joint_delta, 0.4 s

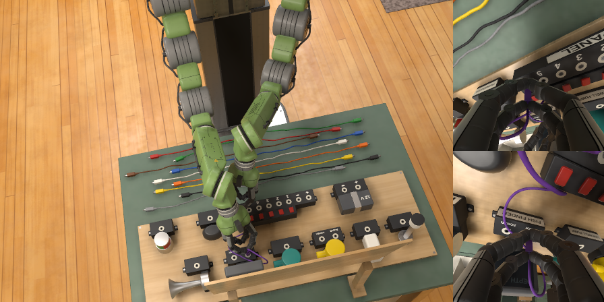R joints -3 37 14 55 156 100 43, 739 -132 88, 39 14 -91, -34 94 0, 0, tips 18 -2 146, 18 6 147, -18 8 147, -18 -7 147. L joints -31 26 18 70 142 114 53, 600 -110 89, 31 -18 -93, 50 86 0, 0, tips 18 3 146, 18 -5 147, -18 -8 146, -18 7 146. Torso joints 692. Base. Camera 1219 -164 1496, -49 3 -87, 19 98 -8

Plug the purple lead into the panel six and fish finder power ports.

R501512474476521455515500t500533475i500453458m500452460r500547461 L502507476483524456521500t500467475i500549457m500545462r500455462 B500500500
